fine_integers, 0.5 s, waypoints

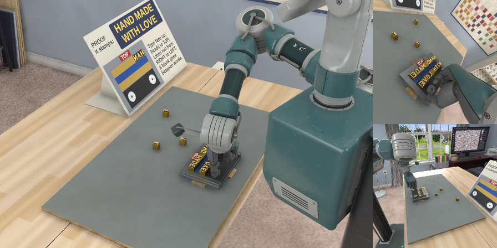R 349 -18 58, -1 3 -100, 54 -84 -3, 16, tips 15 25 124, 15 69 125, 6 43 74, -9 40 66, -21 39 59. Camera -283 707 885, 59 -57 -58, -70 -72 0
34928,-1779,5781,-29862,-8756,8,1627,1452,2468,12421,1488,6866,12510,649,4323,7397,-945,3980,6563,-2133,3919,5920

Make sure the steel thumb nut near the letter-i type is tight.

34891,-1832,7413,-29872,-8752,26,1599,1512,2478,12375,1548,6773,12506,644,4337,7437,-949,3987,6485,-2116,3921,5929
